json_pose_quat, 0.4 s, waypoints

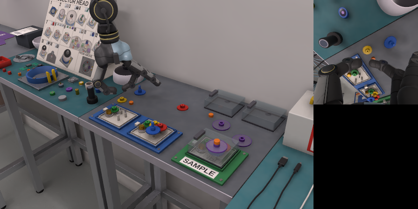R 530 -261 847, -1 -7 -100, 58 -82 5, 16, tips 0 -21 158, 30 125 157, 0 18 160, -30 124 157. Camera -315 -661 1348, 81 26 -52, 28 -96 -5
{"arm": {"position": [0.530, -0.261, 0.847], "rotation": [0.031, 0.953, 0.302, -0.014], "gripper": 0.016, "thumb": [0.000, -0.021, 0.158], "index": [0.030, 0.125, 0.157], "middle": [0.000, 0.018, 0.160], "ring": [-0.030, 0.124, 0.157]}}

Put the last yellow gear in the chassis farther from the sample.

{"arm": {"position": [0.548, -0.258, 0.842], "rotation": [0.028, 0.983, 0.180, 0.002]}}
